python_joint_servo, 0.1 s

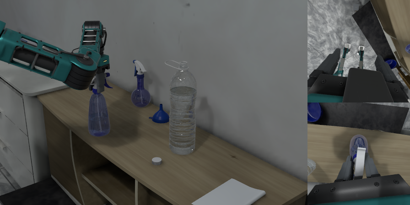R joints 28 58 -20 90 62 -101 40, 432 -443 181, 0 0 -100, 49 87 0, 30. L joints 92 8 -82 78 -90 99 -110, 472 -15 326, 0 0 -100, 0 -100 0, 94. Torso joints 168. Camera -956 -848 724, 91 13 -39, 14 -99 -1
right.servo_j([0.491, 1.021, -0.342, 1.578, 1.086, -1.767, 0.700])
right.gripper.move(0.030)
left.servo_j([1.604, 0.146, -1.428, 1.360, -1.570, 1.722, -1.924])
left.gripper.move(0.094)
torso.move(0.168)

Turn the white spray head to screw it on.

right.servo_j([0.458, 0.982, -0.288, 1.571, 1.037, -1.783, 1.086])
right.gripper.move(0.000)
left.servo_j([1.605, 0.142, -1.428, 1.355, -1.569, 1.723, -1.926])
